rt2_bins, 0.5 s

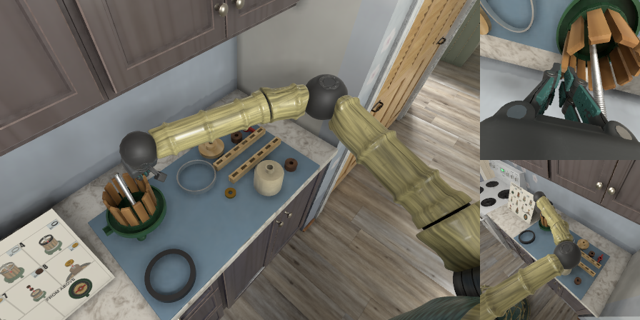R 912 21 232, 49 -6 -87, 8 100 -2, 9. Base. Camera 336 187 923, 42 -46 -78, -74 -68 0

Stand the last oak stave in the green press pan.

0 128 129 112 128 128 128 255 128 128 128
